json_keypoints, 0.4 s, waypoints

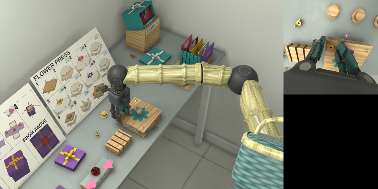R 833 -37 866, 0 0 -100, 30 -95 0, 40. Base. Camera -182 441 2143, 60 -35 -72, -50 -87 0
{"arm": {"points": [832.7, -36.8, 986.3, 824.0, -8.8, 866.2, 842.2, -65.6, 866.4]}, "base": [0.0, 0.0, 0.000]}

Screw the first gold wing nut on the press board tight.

{"arm": {"points": [833.0, -37.3, 986.4, 806.2, -25.2, 866.3, 860.4, -50.2, 866.5]}}
